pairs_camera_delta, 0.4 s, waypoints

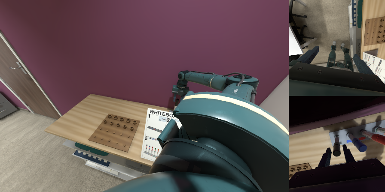R 258 34 751, -1 81 59, 96 16 -21, 37. L -372 136 131, 0 81 59, 61 -46 64, 110. Base. Head -52 36. Camera 630, 0 -81 -59

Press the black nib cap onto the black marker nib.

R: position x=-2 y=-41 z=-35 grip=+12 | L: position x=+0 y=+0 z=+0 | base forward=+0 left=+0 turn_left=+0.0
